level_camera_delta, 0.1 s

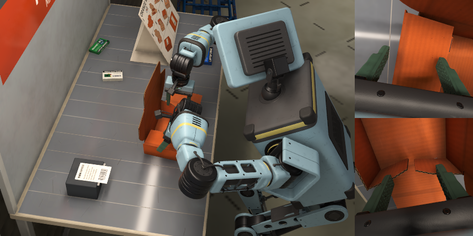R 79 1327 1420, -1 100 0, -98 -2 20, 69. L 24 1322 1207, -40 91 12, 26 -2 97, 76. Base. Camera 2213, 4 70 71, 100 -6 0

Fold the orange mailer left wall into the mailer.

R501511501500500499501 L495525496499500500500
